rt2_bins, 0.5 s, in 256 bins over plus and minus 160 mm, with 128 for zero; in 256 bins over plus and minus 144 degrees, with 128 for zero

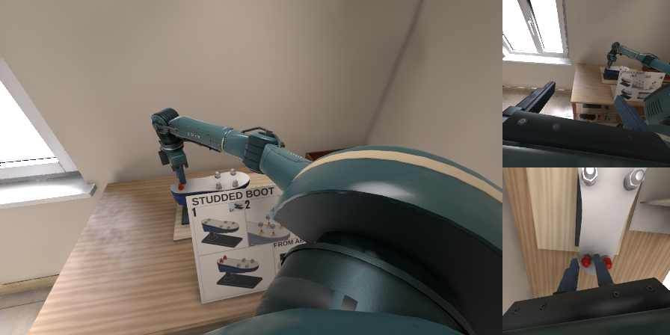R 585 -356 176, 0 1 -100, -91 41 1, 28. L 266 311 600, 64 -62 -45, -74 -66 -13, 110. Base. Head -54 38. Camera 80 -70 633, 46 -64 -62, -81 -59 0

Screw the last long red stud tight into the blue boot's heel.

0 127 128 160 127 125 130 189 128 128 128 128 128 128 0 128 128 128 128 128
